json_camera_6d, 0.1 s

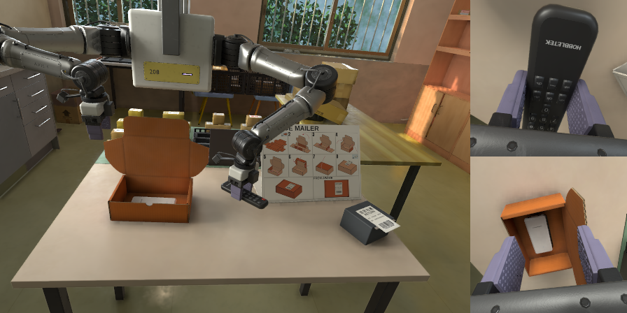R -418 -82 886, -10 84 54, -5 -55 84, 60. L 21 117 946, -9 89 45, 61 -31 73, 45. Base. Camera 1436, 9 -89 -45
{"right": {"position": [-0.418, -0.082, 0.886], "rotation": [-0.994, -0.056, -0.094, -0.048, -0.546, 0.837], "gripper": 0.060}, "left": {"position": [0.021, 0.117, 0.946], "rotation": [-0.785, -0.342, 0.517, 0.614, -0.312, 0.726], "gripper": 0.045}, "base": [0.000, 0.000, 0.000]}

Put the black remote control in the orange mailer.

{"right": {"position": [-0.418, -0.082, 0.886], "rotation": [-0.994, -0.055, -0.093, -0.048, -0.546, 0.837], "gripper": 0.060}, "left": {"position": [-0.021, 0.112, 0.942], "rotation": [-0.875, -0.286, 0.389, 0.475, -0.364, 0.801], "gripper": 0.034}, "base": [0.000, 0.000, 0.000]}
